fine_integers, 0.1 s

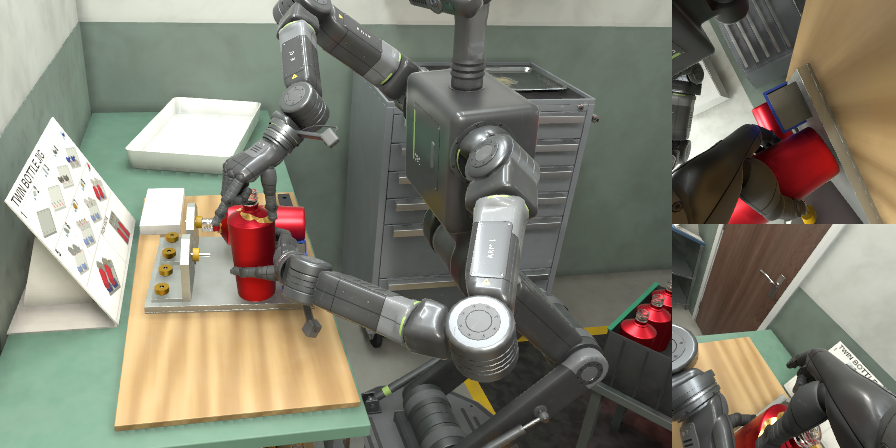R 462 135 218, 17 11 -98, 86 46 20, 72, tips 18 -13 123, 16 105 124, 6 44 74, -10 41 66, -22 39 59. L 445 80 95, 73 -62 -29, 66 75 4, 67, tips 15 -1 124, 20 -83 126, 4 -83 126, -13 -83 122, -28 -87 109. Base. Camera 554 1194 762, -21 -86 -46, -98 21 5
46187,13455,21829,15576,26036,2745,7244,1784,-1297,12290,1556,10531,12375,626,4364,7404,-952,4050,6605,-2152,3864,5949,44460,8030,9472,6890,17549,-4568,6730,1469,-61,12402,2001,-8330,12556,366,-8252,12577,-1298,-8286,12161,-2832,-8746,10897,0,0,0

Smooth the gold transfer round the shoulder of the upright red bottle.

46447,13188,21882,15517,26023,2767,6942,1193,-999,12390,1561,10535,12374,627,4366,7413,-954,4055,6614,-2127,3887,5896,44364,8097,9144,6901,17662,-4594,5274,1637,-6268,10798,2039,-4945,11755,498,-6149,11976,-1233,-7302,11991,-2689,-7825,11078,2,-4,2
